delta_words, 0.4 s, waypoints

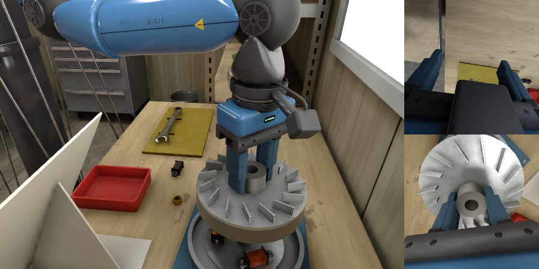R 67 260 318, 0 100 0, -85 0 -52, 42. L 192 171 838, 0 100 0, -16 0 -99, 94. Base. Camera 424, -1 50 86, 100 2 0

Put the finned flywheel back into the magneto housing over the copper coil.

R left 3 down 21 near 5 tipaway 0 close 10 L left 1 away 2 tipaway 0 B500500500
